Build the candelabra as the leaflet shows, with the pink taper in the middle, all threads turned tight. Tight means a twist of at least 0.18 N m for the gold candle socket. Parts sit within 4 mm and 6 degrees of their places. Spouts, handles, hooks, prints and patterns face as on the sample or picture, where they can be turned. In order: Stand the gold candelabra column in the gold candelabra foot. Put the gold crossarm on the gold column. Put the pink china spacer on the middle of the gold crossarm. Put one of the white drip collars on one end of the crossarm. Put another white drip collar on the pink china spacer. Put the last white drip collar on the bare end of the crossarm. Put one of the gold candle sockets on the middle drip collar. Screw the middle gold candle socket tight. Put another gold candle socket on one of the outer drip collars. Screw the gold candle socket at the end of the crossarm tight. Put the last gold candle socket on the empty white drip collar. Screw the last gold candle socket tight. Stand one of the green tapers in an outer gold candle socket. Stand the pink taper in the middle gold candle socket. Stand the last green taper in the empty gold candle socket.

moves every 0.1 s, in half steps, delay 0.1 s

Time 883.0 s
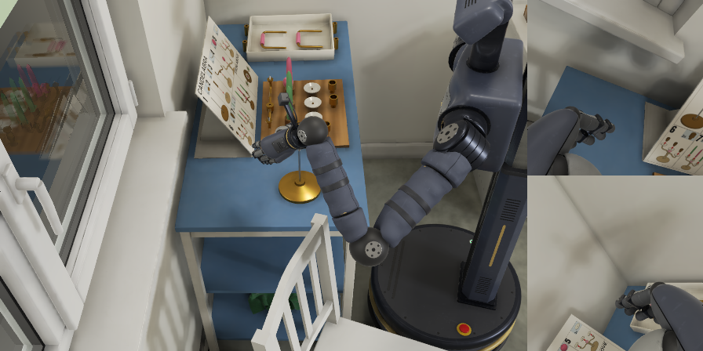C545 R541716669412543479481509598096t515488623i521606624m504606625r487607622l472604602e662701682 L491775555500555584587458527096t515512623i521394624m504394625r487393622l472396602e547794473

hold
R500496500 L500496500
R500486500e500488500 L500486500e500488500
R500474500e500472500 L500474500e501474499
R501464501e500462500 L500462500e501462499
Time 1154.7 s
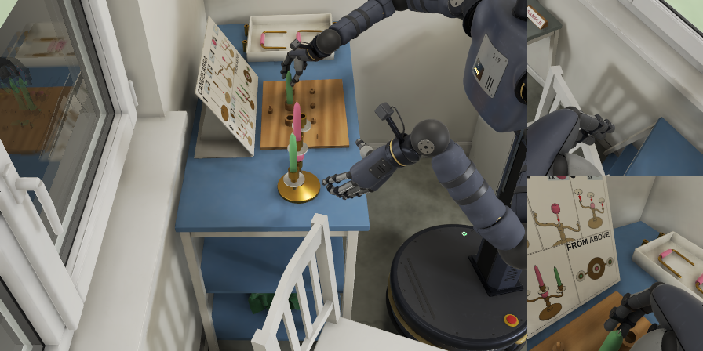C545 R504801653467593485458500591030t515524624i524569625m507570625r490540566l479539560e595749686 L531735487461555574564458565096t515512623i521394624m504394625r487393622l472396602e619754440

Rt500503500i500495500m500496500
Ri500495500m500496500
Rt500503501i500495500m500496501
Ri500495500m500496500
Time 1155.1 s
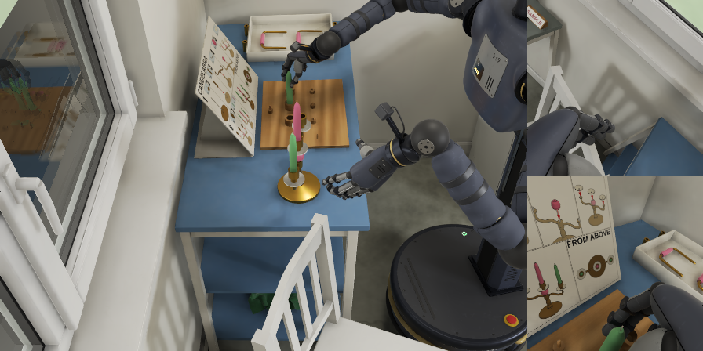C545 R504802653467593485458500591021t515528624i524563625m507565625r490540566l479539560e595749686 L531735487461555574564458565096t515512623i521394624m504394625r487393622l472396602e619754440

Rt500504500i500495500m500495500
Rt500505500i500495500m500495500
Rt500501500i499494500m500498500
Rt500506499i499497499m500498499l500500499
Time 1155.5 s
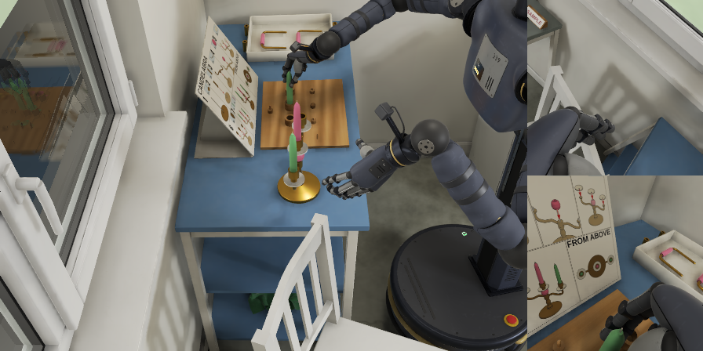C545 R504802653467593485458500591014t515530625i524557626m507560626r490540566l479539560e595749686 L531735487461555574564458565096t515512623i521394624m504394625r487393622l472396602e619754440

Rt501512496i498496497m499496497r500501498l500500497
Rt501515495i499496497m499495497r500500497l501500497
R500498500t501511496i499496498m500496498r500500497
R500480500t501510497r500500497l501501498
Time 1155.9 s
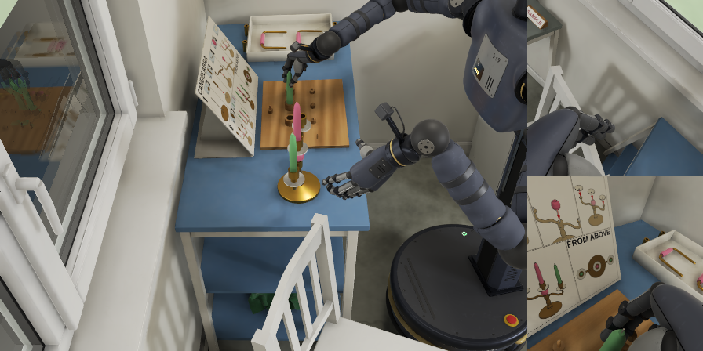C545 R504802653467593485458500591012t515531625i524557625m506559625r490540564l478539558e595749686 L531735487461555574564458565096t515512623i521394624m504394625r487393622l472396602e619754440

R501460499i499495498r500500497l501500498e496478507
R502442494500494500500r500500497l500500498
R503432484501488499500r500500497l500500498
R503432457501482499500t500511497m499495498l500500498
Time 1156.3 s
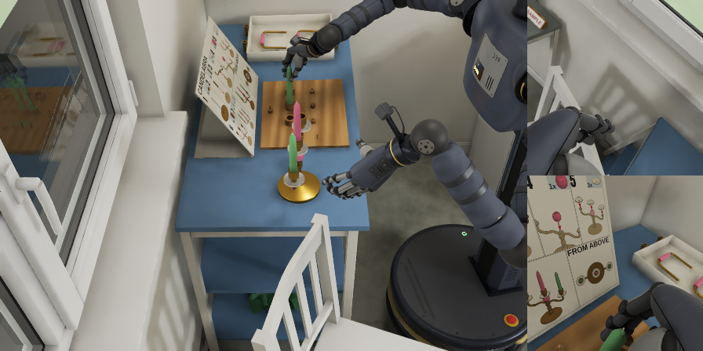C545 R504796652467593485457500591012t515532624i524557625m507560625r490540561l479540555e594745687 L531735487461555574564458565096t515512623i521394624m504394625r487393622l472396602e619754440

R506438430501478499500i499494499r500501497l500501498
R508442416501476499500l500501498
R509442412501476499500t501511497i498494498
R509442414501476499500t501513496i498494497m500494497r499501499l500501499
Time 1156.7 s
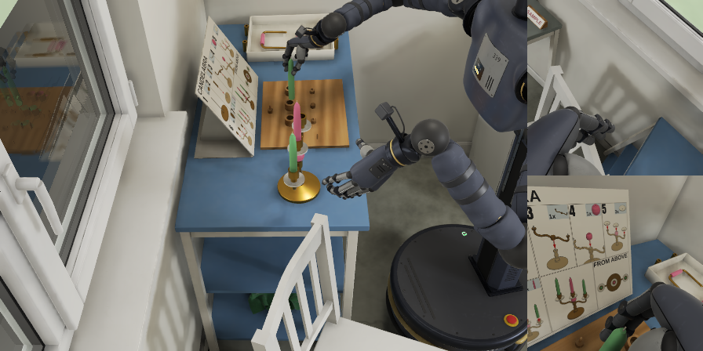C545 R506781639471594481443499582011t515532624i524557626m506560625r490541557l479541552e590745685 L531735487461555574564458565096t515512623i521394624m504394625r487393622l472396602e619754440

R509444414500476497500t501514496m500493497
R509444414500476497500r499502499e450500463
R509442414501476499500
R509442414503476497500
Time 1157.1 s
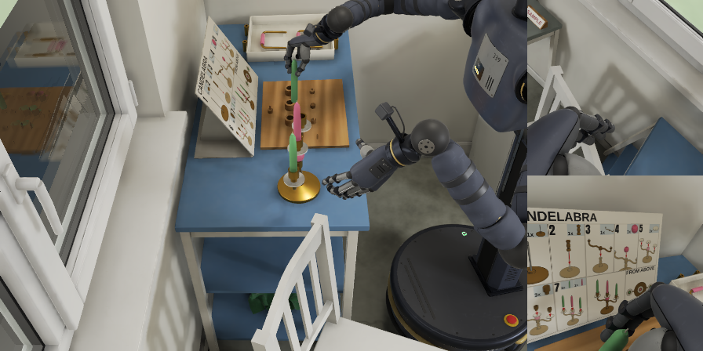C545 R508768620477594477429500571011t515532624i524557625m506559625r490542556l478542551e580746678 L531735487461555574564458565096t515512623i521394624m504394625r487393622l472396602e619754440

R509444414503476497500
R509442414501476499500
R508446416501476499500
R507464429501476499500
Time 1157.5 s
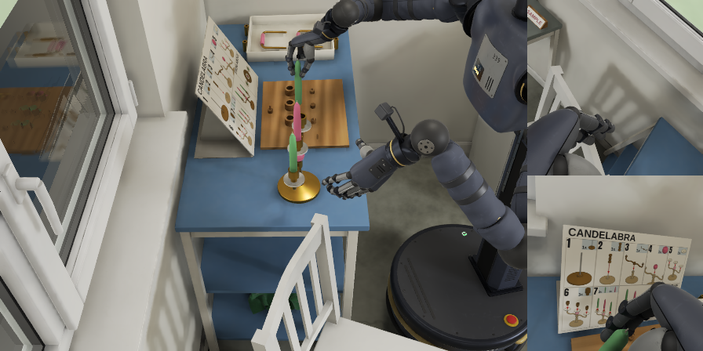C545 R510756601482595475418500557011t515532624i524557625m506560625r490543556l478542551e568746666 L531735487461555574564458565096t515512623i521394624m504394625r487393622l472396602e619754440

R507488444501478499500
R504512469499484499500
R501526490e509508508
R500522503500498500500
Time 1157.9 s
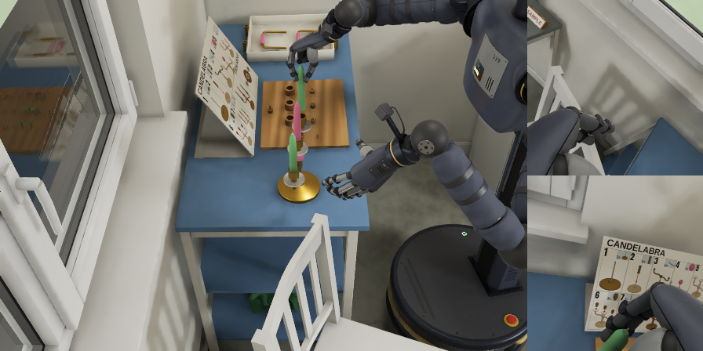C545 R512752589488596473410500543011t515532624i524557625m506560625r490543556l478542551e563745658 L531735486461554574564458565096t515512623i521394624m504394625r487393622l472396602e619754440

hold
hold
hold
R500508497
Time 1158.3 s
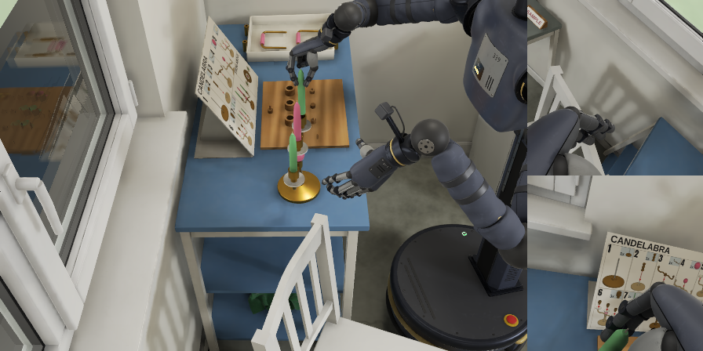C545 R512755589488596473409500542011t515532624i524557625m506560625r490543556l478542551e564746659 L531735487461555574564458565096t515512623i521394624m504394625r487393622l472396602e619754440

R498514496501500501500
R500514497
R500510500
R500508500
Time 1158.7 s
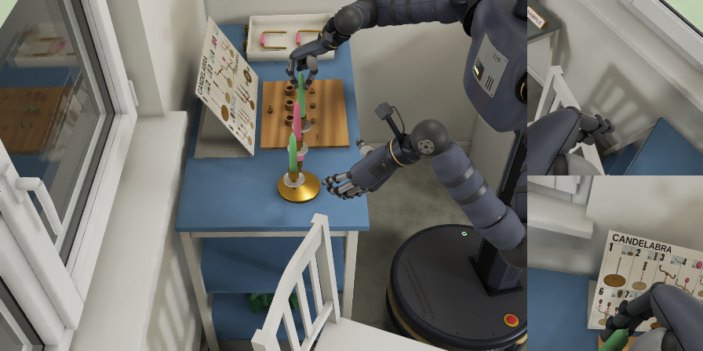C545 R511757588488596474409500542011t515532624i524557625m506560625r490543556l478542551e564747659 L531735487461555574564458565096t515512623i521394624m504394625r487393622l472396602e619754440

R500508500
R500508500
R500510500
R500508500500500500500
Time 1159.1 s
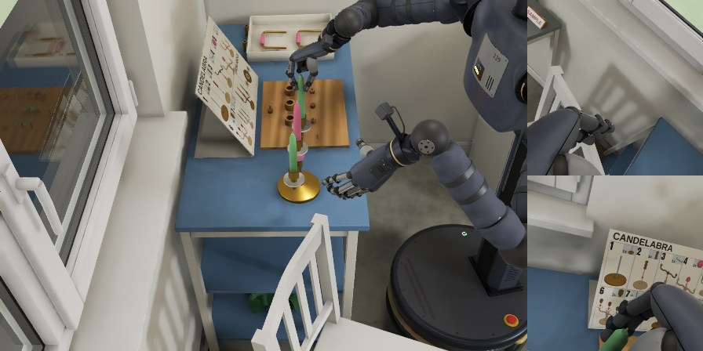C545 R511759588487596474409499542011t515532624i524557625m506560625r490543556l478542551e565747659 L531735487461555574564458565096t515512623i521394624m504394625r487393622l472396602e619754440

hold
hold
R500514500t501518494i498491497m500491496
R500524500t501520493m500490496
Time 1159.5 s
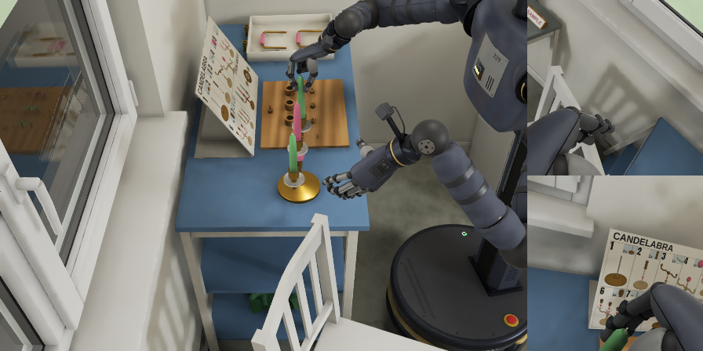C545 R511759588487596474409499542011t515532624i524557625m506559625r490543556l478542551e565748659 L532735487461554574564458565096t515512623i521394624m504394625r487393622l472396602e619754440

R501532501
R501534501i498491497
R500534500
R500532500
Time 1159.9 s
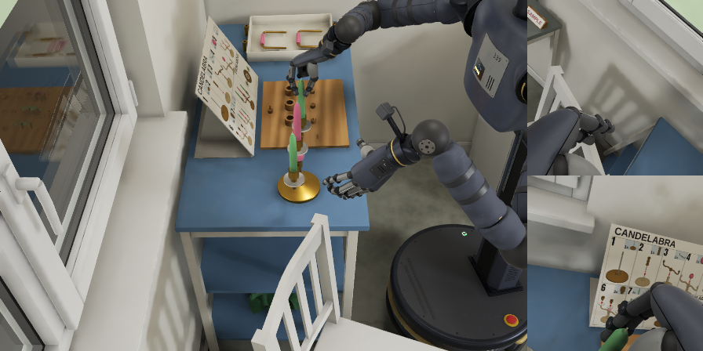C545 R512763588486595474409499542010t515533624i524556625m507559625r490543556l478542551e566750660 L532735487461554574564458565096t515512623i521394624m504394625r487393622l472396602e619754440

R500524500
hold
R499516499
R499510499
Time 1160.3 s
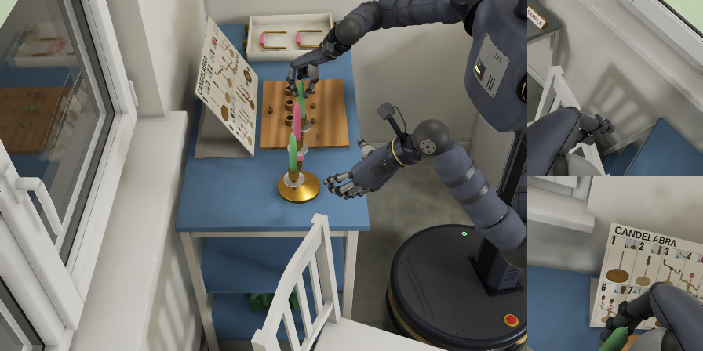C545 R512764588485595473410498543010t515533624i524556625m507560625r490543556l478542551e567750661 L532735487461554574564458565096t515512623i521394624m504394625r487393622l472396602e619754440

R499506499
R499502499
hold
R501502499
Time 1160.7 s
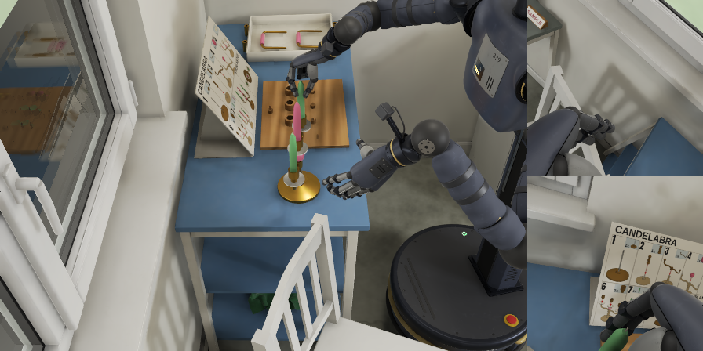C545 R511764588487596474409499542010t515533624i524556625m507560625r490543556l478542551e567750660 L532735487461555574564458565096t515512623i521394624m504394625r487393622l472396602e619754440

Rt502520493i498490496
hold
Rt501515495i498493497m499493497
Rt500505499i499498499m500497499
R500500500t500499500i500501500m500501500
Rt500498500i500502500m500502500
R499496499t500497500i500503500m500503500
R500478500t500496500i500504500m500504500
R500458500t500492500i500512500m500508500r500500503l500499501
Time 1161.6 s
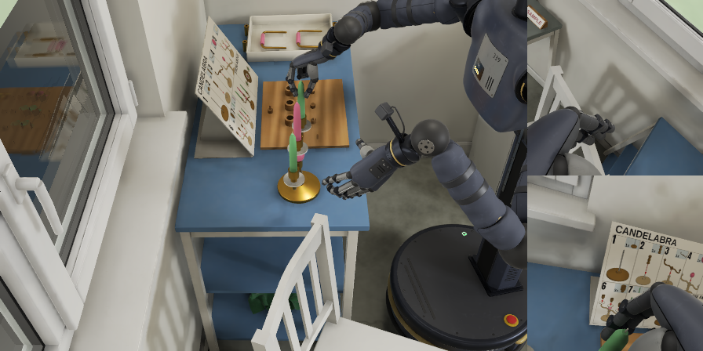C545 R511764588487596474409499542016t515530624i524559625m506562625r490543556l478542551e566750660 L531735487461555574564458565096t515512623i521394624m504394625r487393622l472396602e619754440

R500436500t500494500i500510500r500499504l501498505e478468491
R500420500r500498507l500499504e473446495
R500408500r500499504l500499503e472420502
R500402500t500497500i500504500m500504500r500501503l500500502e475400504
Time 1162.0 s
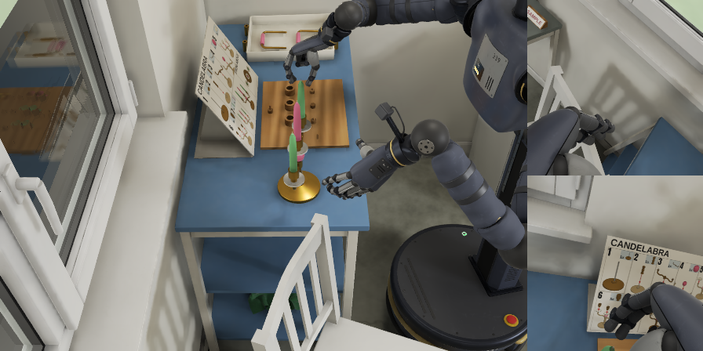C545 R511751588487596474409499542031t515523624i524570625m506570625r490541560l478540555e562743659 L531735487461555574564458565096t515512623i521394624m504394625r487393622l472396602e619754440

R501404501t500489500i500512500m500512500r500500502e484398510
R501412501t500487500i500513500m500513500r500500502l501500502e492404509
R500432500m500510500e496424504
R500454500t500495500r500500501l500500502e502448504
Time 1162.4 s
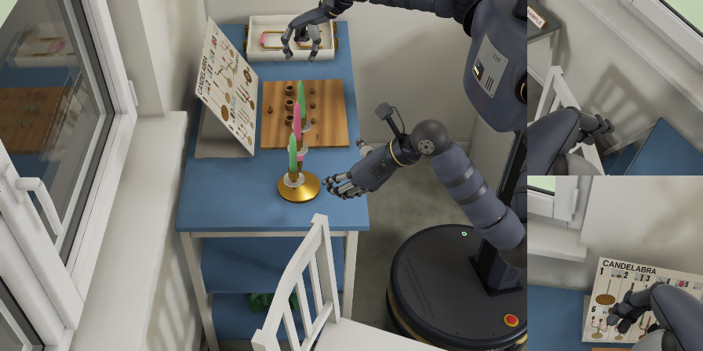C545 R511731588487596474409499542051t515514624i524580625m506580625r490541564l478540557e558722660 L531735487461555574564458565096t515512623i521394624m504394625r487393622l472396602e619754440

R500476500r500499501
Rl500500501
Rr500499501
hold
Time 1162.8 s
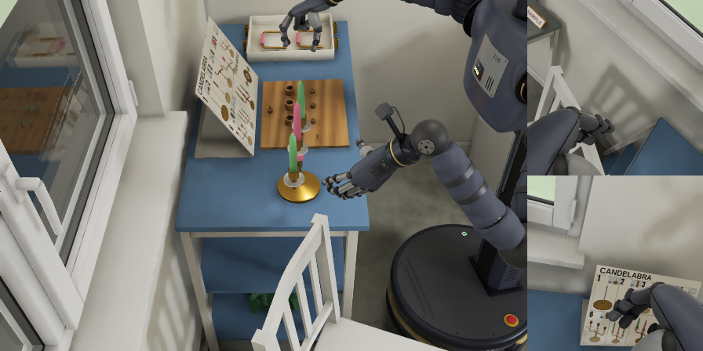C545 R512724588487596474410499543060t515509624i524584625m506584625r490541565l478540559e558715660 L531735487461555574564458565096t515512623i521394624m504394625r487393622l472396602e619754440

hold
hold
hold
hold
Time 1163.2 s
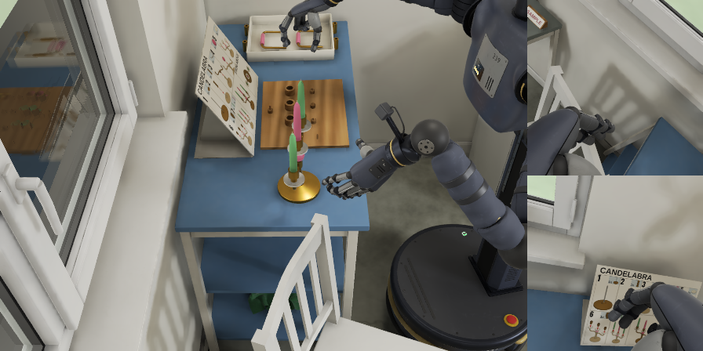C545 R511724588487596474409499542060t515509624i524584625m506584625r490540566l478540559e558715660 L531735487461555574564458565096t515512623i521394624m504394625r487393622l472396602e619754440

hold
hold
hold
hold
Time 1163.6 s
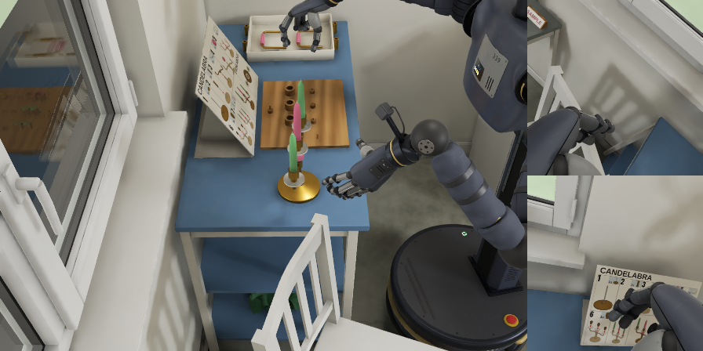C545 R511724588487596474409499542060t515509624i524584625m506584625r490540566l478540559e558715660 L531735487461555574564458565096t515512623i521394624m504394625r487393622l472396602e619754440

done
